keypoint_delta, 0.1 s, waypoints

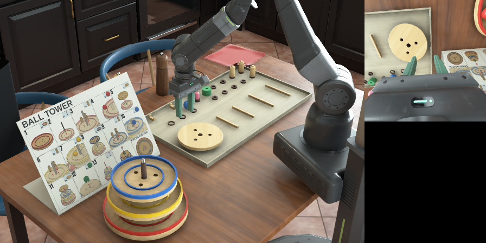R 2 999 1595, -1 100 -4, -67 -4 -74, 45. Base. Camera 1152, 0 55 84, 100 1 0

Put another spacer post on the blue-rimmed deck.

R512503528503500499497501504 B500500500
